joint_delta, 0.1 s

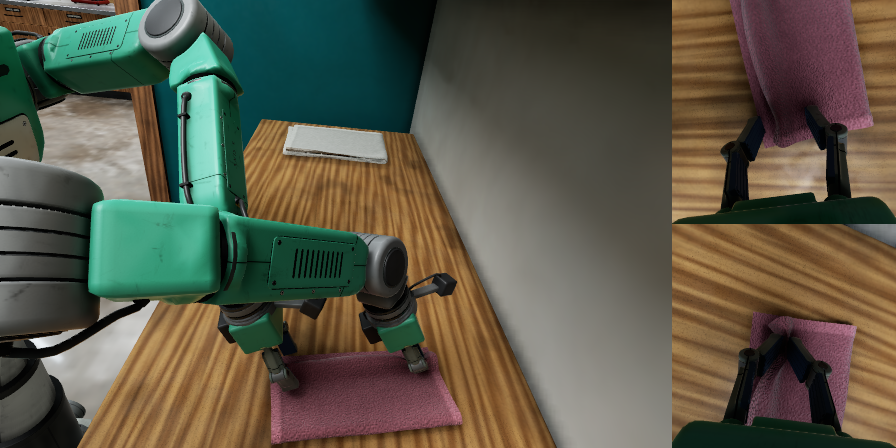R joints 101 -2 46 52 106 42 -132, 741 -53 29, 48 6 -88, 13 -99 0, 7. L joints 111 -13 51 79 -84 -55 98, 547 -77 30, 39 5 -92, 13 -99 0, 48. Torso joints 352. Base. Camera 573 -433 506, 4 84 -54, 100 1 10

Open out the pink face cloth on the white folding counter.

R499500500499500500500501 L499515507516486495506502 B500500500
